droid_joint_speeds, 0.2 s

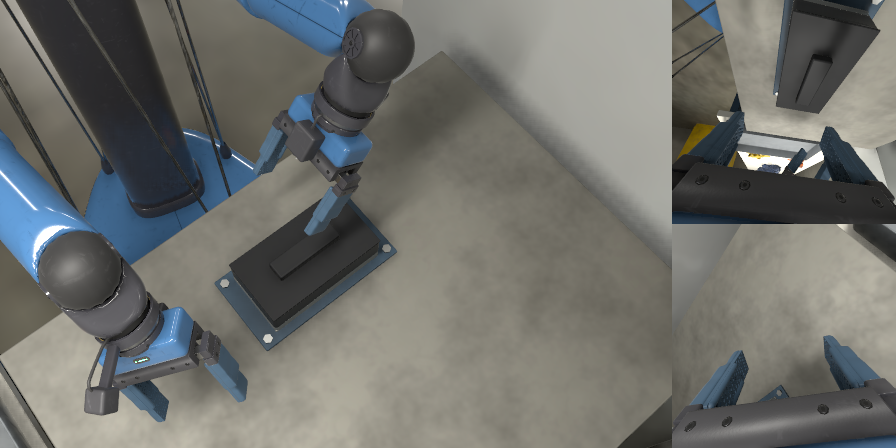R joints -22 5 101 0 -73 -139, 548 -27 124, 50 21 -84, -23 -91 -36, 94. L joints 15 -12 125 37 -109 -77, 371 163 164, 16 -55 -82, 96 26 1, 94. Torso joints 814. Base. Camera 762 52 981, -37 16 -91, 40 92 0

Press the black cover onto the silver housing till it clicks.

[0.00, 0.00, 0.01, 0.00, 0.00, 0.00, 0.00, 0.00, -0.01, 0.03, 0.01, -0.02, 0.01, 0.00, 0.000, 0.000, 0.000, 0.00]
